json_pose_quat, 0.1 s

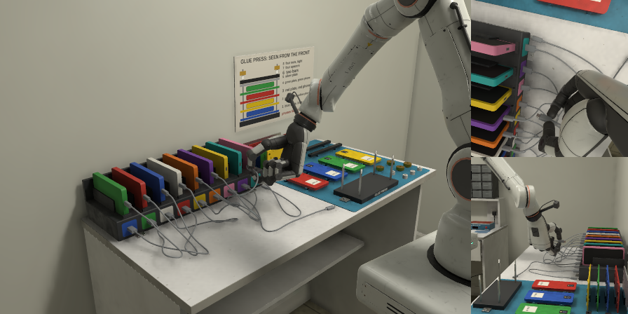R 656 99 118, 28 91 -31, -4 -32 -95, 0, tips 24 52 154, 26 80 156, 9 64 89, -14 60 80, -31 60 72. Base. Camera -288 748 572, 79 -51 -34, -55 -84 -2
{"arm": {"position": [0.656, 0.099, 0.118], "rotation": [0.577, -0.804, 0.099, -0.104], "gripper": 0.000, "thumb": [0.024, 0.052, 0.154], "index": [0.026, 0.080, 0.156], "middle": [0.009, 0.064, 0.089], "ring": [-0.014, 0.060, 0.080], "little": [-0.031, 0.060, 0.072]}, "base": [0.000, 0.000, 0.000]}

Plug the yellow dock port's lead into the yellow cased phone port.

{"arm": {"position": [0.658, 0.101, 0.119], "rotation": [0.622, -0.774, 0.074, -0.096], "thumb": [0.025, 0.058, 0.151], "index": [0.027, 0.075, 0.154], "ring": [-0.014, 0.061, 0.080]}}
